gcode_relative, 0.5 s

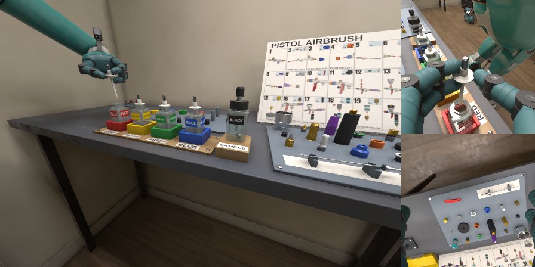R 352 -119 260, 0 0 -100, 0 100 0, 126, tips 0 -75 146, 12 74 147, -12 74 147. L 338 446 144, -30 -89 -34, -95 32 0, 12, tips 0 14 146, 12 -15 147, -12 -15 146. Base. Head 34 20. Camera 169 52 122, 77 53 -35, 56 -83 0

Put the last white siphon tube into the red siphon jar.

T2 G91 G1 X-0.5 Y-0.1 Z-23.6 A-1.5 B0.3 C0.0 S0.0
